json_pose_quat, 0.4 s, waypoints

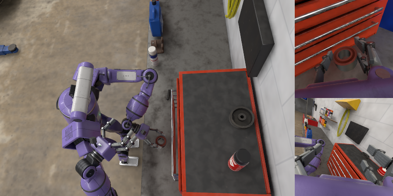R 346 -216 1550, 61 79 -7, 78 -59 20, 128. L 464 -155 1070, 83 -33 -45, -37 -93 -1, 76. Camera 626 -554 2542, -16 43 -89, 99 4 -16
{"right": {"position": [0.346, -0.216, 1.550], "rotation": [0.238, -0.620, -0.386, -0.640], "gripper": 0.128}, "left": {"position": [0.464, -0.155, 1.070], "rotation": [0.095, 0.837, -0.161, 0.515], "gripper": 0.076}}

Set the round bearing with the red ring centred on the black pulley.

{"right": {"position": [0.345, -0.216, 1.550], "rotation": [0.238, -0.621, -0.386, -0.639]}, "left": {"position": [0.463, -0.128, 1.220], "rotation": [0.104, 0.853, -0.193, 0.473], "gripper": 0.066}}
